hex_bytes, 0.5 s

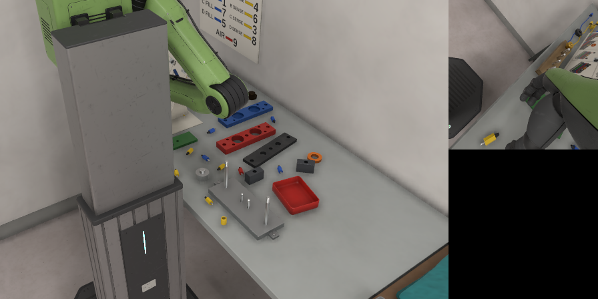R -178 976 1334, 37 91 -18, -64 39 66, 70, tips 15 4 124, 24 89 125, 6 90 125, -10 40 66. Base. Camera 1085, 1 60 80, 100 -2 0

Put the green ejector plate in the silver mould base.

64B9E178759C8D5976448800800800800800800800800800800800800800800800
